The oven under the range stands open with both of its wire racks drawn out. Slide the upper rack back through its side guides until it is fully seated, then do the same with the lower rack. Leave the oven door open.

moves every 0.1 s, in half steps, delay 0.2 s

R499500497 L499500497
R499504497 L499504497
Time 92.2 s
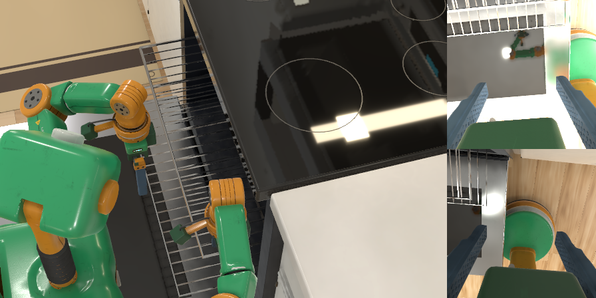C554 R506809409500600500528500404080e507757358 L462815463500600500527500404080e419778476

R499516497e499516502 L499514497e500516500
R499530497e499532502 L498528499e500532500
R499542497e499544502 L498542499e500544500
R498552499e502550501 L499552497e496548498
R498552499e502548501 L499552497e496546498
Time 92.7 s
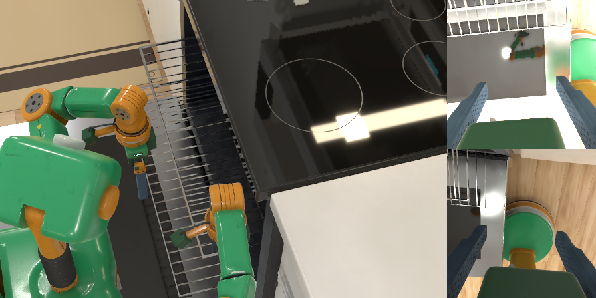C554 R506813409500600500528500404080e507760358 L462819463500600500527500404080e419782476

R499542497e500540500 L499542497e498540499
R499538497e500538500 L498536499e500540500
R499534497e499536502 L498534499e500536500
R498536499e499538502 L499538497e500538500
R496538498e499538502 L499538497e500538500
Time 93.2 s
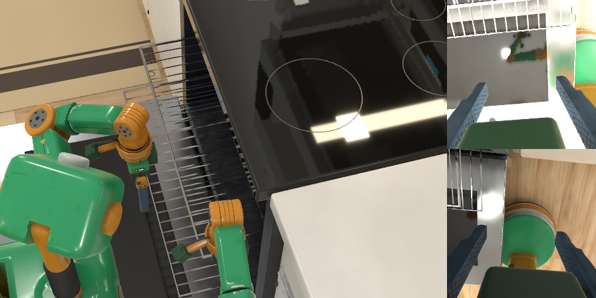C554 R506826409500600500528500404080e507772358 L462832463500600500527499404080e418793476

R499536497e499538502 L500534500e500538500
R499536497e499538502 L498534499e500538500
R498532499e497536501 L499532497e502536501
R498524499e496532503 L499524497e504532502
hold
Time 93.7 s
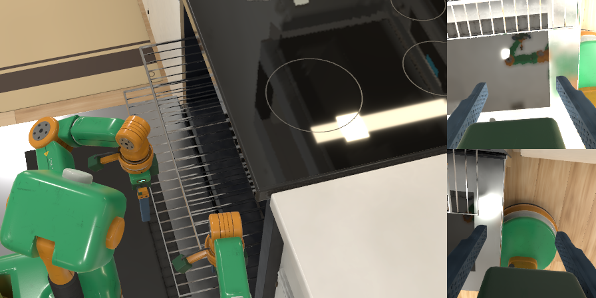C554 R506836409500600500528500404080e507781358 L462842463500600500527499404080e418803476

R499502497
hold
hold
hold
L500502504497494494460
L501504514492488489460
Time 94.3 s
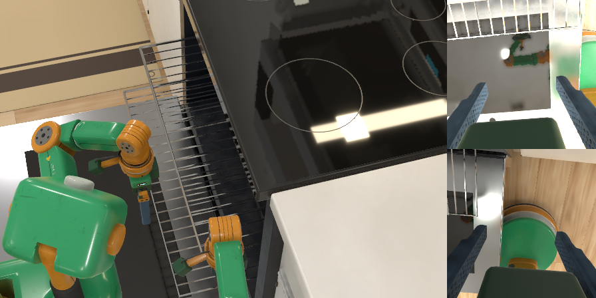C554 R506838409500600500528500404080e507785358 L462844463500600500527500404080e419807476

L502508522489482483460
L504508527488476480460
L504508530487474477460
L504508530487474477500
L503510531486474479500
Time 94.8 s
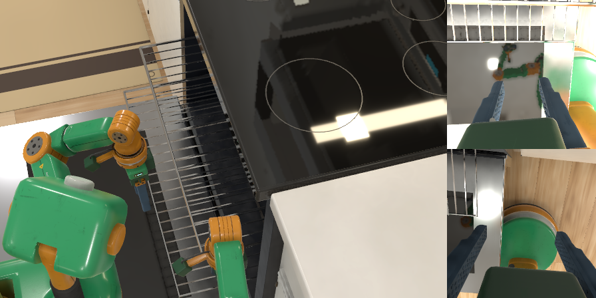C554 R506838409500600500528500404080e507785358 L463845468512599493539488408040e413814473

L505508532486474479500e471520477
L505508532487474477500e470512477
L502506533487474477500
L502506533487474477500
L504506534487474477500
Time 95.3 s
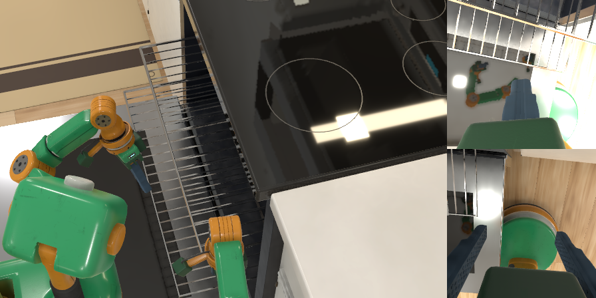C554 R506838409500600500528500404080e507785358 L464848477535593485554467423000e406821467

L504506534486474479500
L504506534485472478500
L504506534486472476500
L503506536487474477500
L503504536486474479500
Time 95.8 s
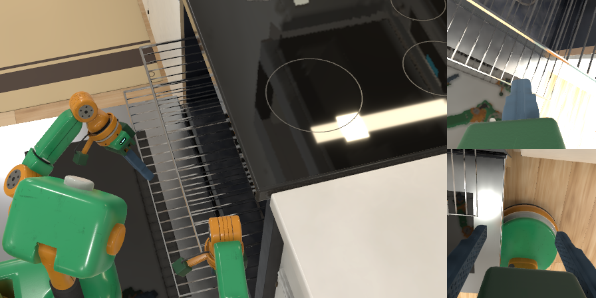C554 R506838409500600500528500404080e507785358 L465850486557581484561445443000e403827462

L503504536486474479500
L503504536487474477500
L502504538487474477500
L500504537486474479500
L502504538486472479500
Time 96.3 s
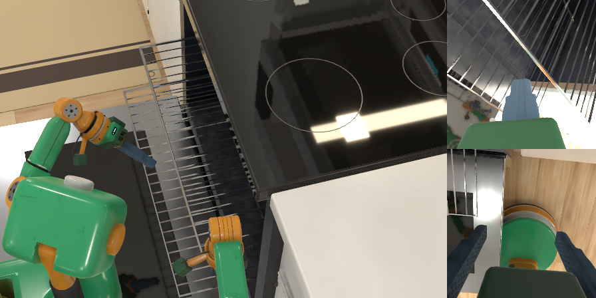C554 R506838409500600500528500404080e507785358 L466851496576565490558426466000e404833459

L502504538485472478500
L500504538485474478500
L500504538486474479500
L500504538486474479500
L499502531490478481500
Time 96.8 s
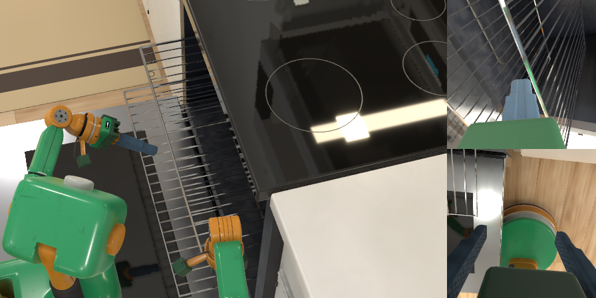C554 R506838409500600500528500404080e507785358 L466853507588547501547412490000e406837457

L499502522492484486500
L499500511497490494500
hold
L498498499
L498498499500500500500
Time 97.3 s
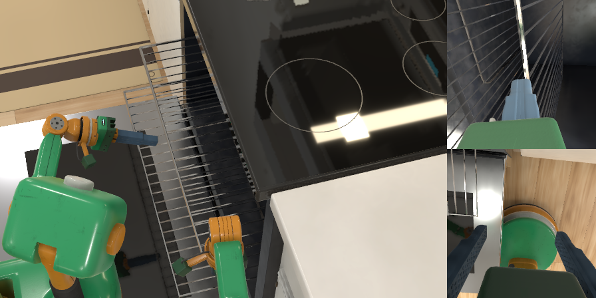C554 R506838409500600500528500404080e507785358 L466854514593534513534406505000e409840456

hold
L503498499
L516498504
L533496511500498500500
L547496514500496500500
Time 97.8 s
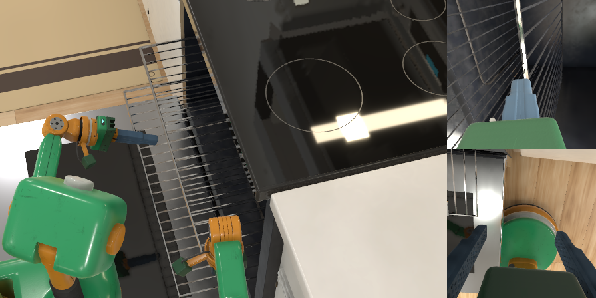C554 R506838409500600500528500404080e507785358 L466854514593534514534406505000e409840456

L559496516501496498500
L578498520501494498500
L598498526500494500500e540494526
L606498528500494500500
L603498529500492500500
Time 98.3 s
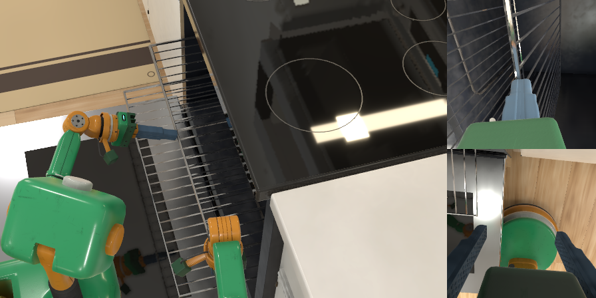C554 R506838409500600500528500404080e507785358 L477853518593534516533406506000e415841459

L587498525500492500500
L571498520501494498500
L551498514501496498500
L535498510
L525500504500498500500
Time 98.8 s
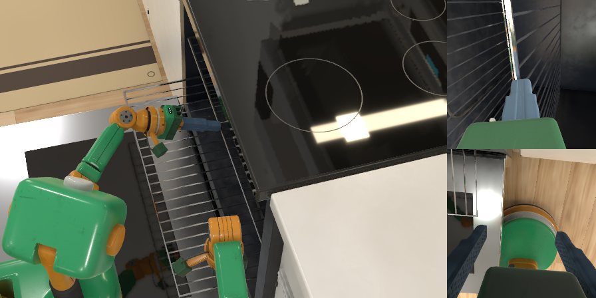C554 R506838409500600500528500404080e507786358 L505853526592534521533406508000e429838467

L519500503
hold
hold
hold
L489506494500498500500
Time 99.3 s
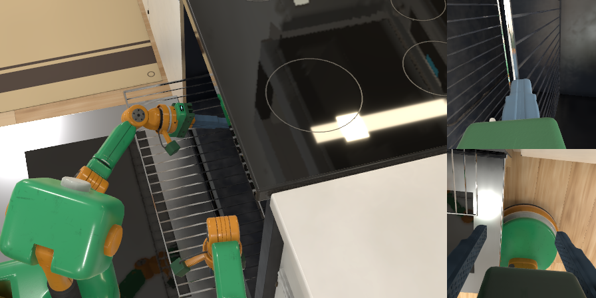C554 R505838409500600500528500404080e507786358 L509853528591534523533406509000e433836468

L464510487500494500500
L430512478500490500500
L404514471500490500500
L394522469499488502500
L397528471498488504500
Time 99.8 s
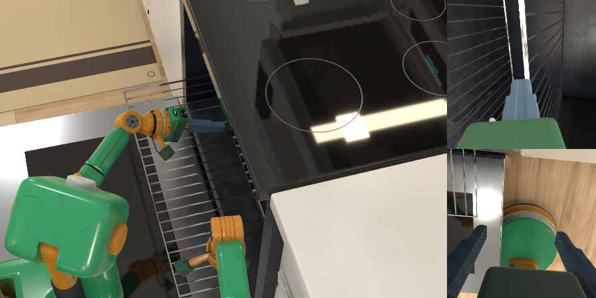C554 R507838409499600499527500404080e507786358 L503855525590535526533406510000e426840464

L402532471498488504500
L407538470499490502500
L409544471499490502500
L411552472498488504500
L414562474500488504500
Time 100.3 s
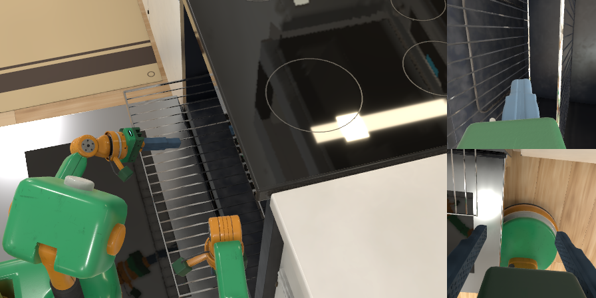C554 R506838409500600500528500404080e507786358 L479861519586537535534407515000e410847448

L422572476500488504500
L435582481498488504500
L451588485498488504500
L468580492498490504500
L486562497498492504500
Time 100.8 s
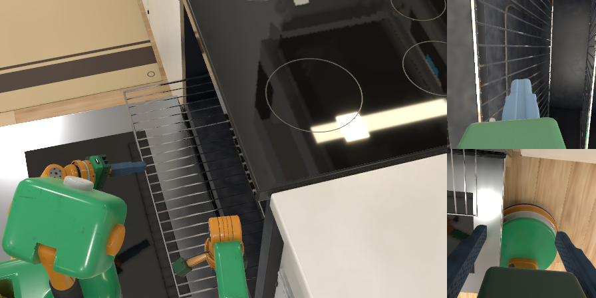C554 R506838409500600500528500404080e507786358 L456880512581539544534408519000e407850434

L496536498
hold
hold
hold
hold
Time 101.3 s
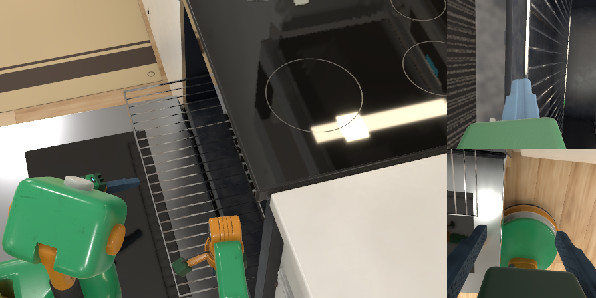C554 R506838409500600500528500404080e507786358 L452893510578540548534409522000e410853433

hold
L498498499
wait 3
L515500501
L533502507503498499500
L546500511
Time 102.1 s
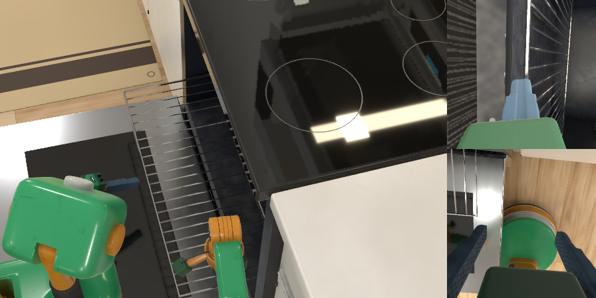C554 R506838409500600500528500404080e507786358 L452893510577541548535409522000e410853433

L552498513
L568498517
L583500523
L591500525
L591498525
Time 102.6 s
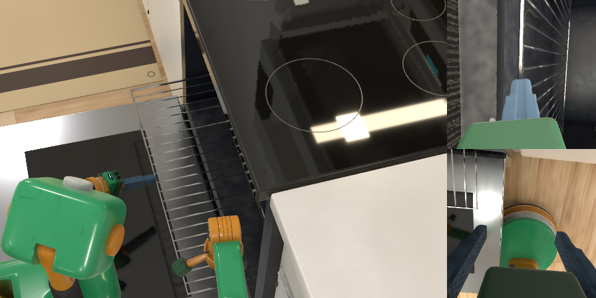C554 R506838409500600500528500404080e507786358 L464893514577540550534408521000e416855435

L590498524500498500500
L590498524
L588498523
L585498524
L575498521
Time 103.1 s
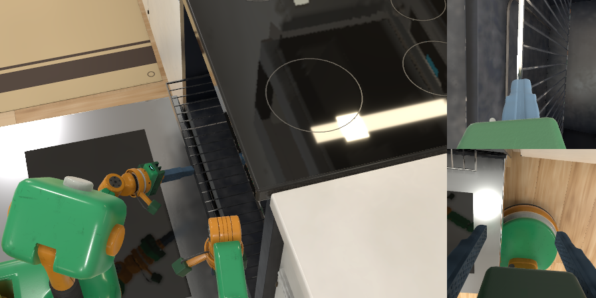C554 R506838409500600500528500404080e507786358 L488894521576541550534409522000e429855444

L559498516
L542498511
L530498507
L522498505
L517498502
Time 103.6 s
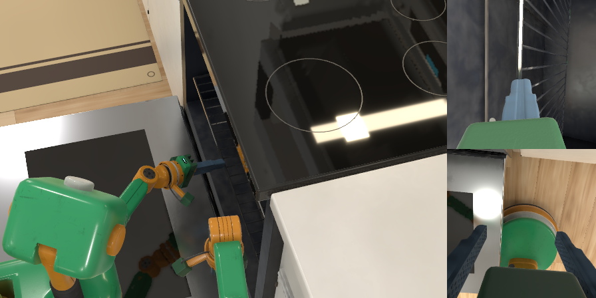C554 R506838409500600500528500404080e507786358 L506894526576541550534409522000e443851452

L509498500501498498500
hold
L506498501
hold
L504498500
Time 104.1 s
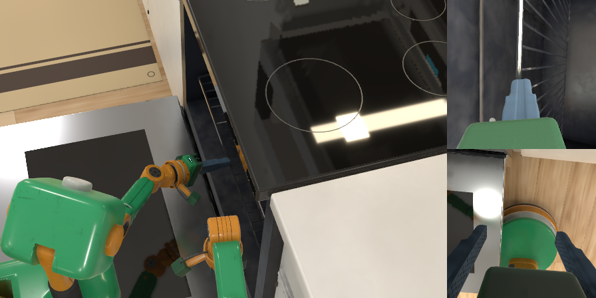C554 R506838409500600500528500404080e507786358 L509894527576540551534408522000e445849453

L483498493
L458498486500500500540
L427494476500500500540
L405486469501500498540
L395482468499500497540
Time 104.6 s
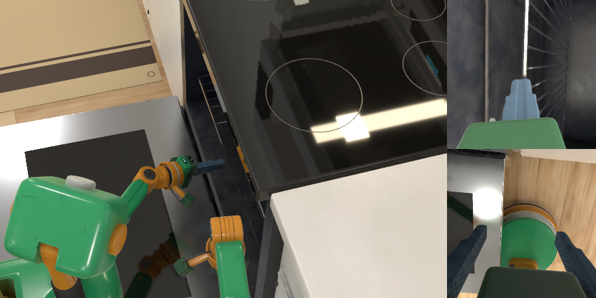C554 R506838409500600499527500404080e507786358 L504894525576541550534409522008e442851451

L395482470500500500540
L414482474500500500522
L440484481
L467490489
L489496496
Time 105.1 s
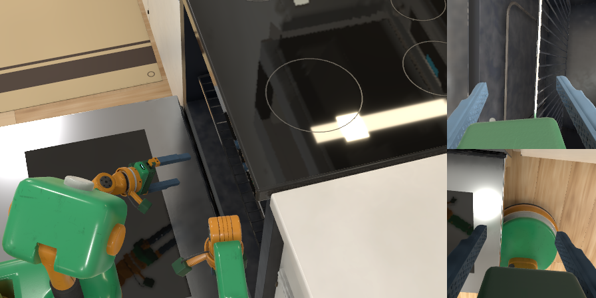C554 R506838409500600500528500404080e507786358 L479889518576541551534409522080e422855440

hold
hold
hold
hold
hold
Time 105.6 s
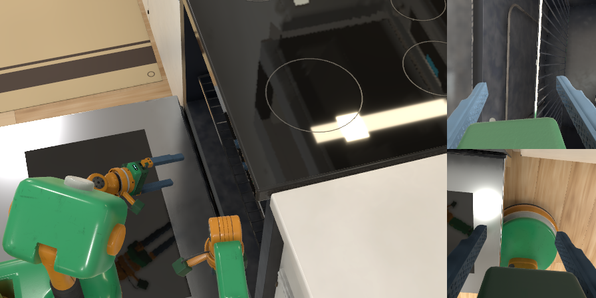C554 R506838409500600500528500404080e507786358 L476889517576540551534408522080e419855438

hold
hold
hold
hold
